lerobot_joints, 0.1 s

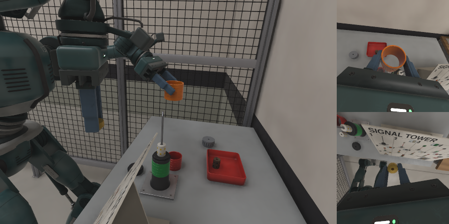R joints 111 45 -89 88 105 -106 -157, 484 -245 1084, 0 0 -100, 37 -93 -1, 27. L joints 100 30 -87 107 50 -74 -109, 575 48 1081, 80 -16 -58, -20 -98 -1, 56. Torso joints 346. Base. Camera 657 -506 1217, -16 92 -36, 98 19 5
{"right_j1.pos": 111.0, "right_j2.pos": 45.1, "right_j3.pos": -89.2, "right_j4.pos": 87.8, "right_j5.pos": 105.0, "right_j6.pos": -106.0, "right_j7.pos": -156.6, "right_grip.pos": 24, "left_j1.pos": 99.7, "left_j2.pos": 30.1, "left_j3.pos": -86.5, "left_j4.pos": 106.6, "left_j5.pos": 49.8, "left_j6.pos": -74.3, "left_j7.pos": -109.4, "left_grip.pos": 51, "t1.pos": 345.9, "forward.pos": 0.0, "left.pos": 0.0, "turn_left.pos": 0.0}

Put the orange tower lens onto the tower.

{"right_j1.pos": 111.0, "right_j2.pos": 45.1, "right_j3.pos": -89.2, "right_j4.pos": 87.8, "right_j5.pos": 105.0, "right_j6.pos": -106.0, "right_j7.pos": -156.6, "right_grip.pos": 0, "left_j1.pos": 100.4, "left_j2.pos": 22.2, "left_j3.pos": -86.1, "left_j4.pos": 103.4, "left_j5.pos": 49.7, "left_j6.pos": -77.1, "left_j7.pos": -106.8, "left_grip.pos": 41, "t1.pos": 346.0, "forward.pos": -0.1, "left.pos": 0.1, "turn_left.pos": 0.0}
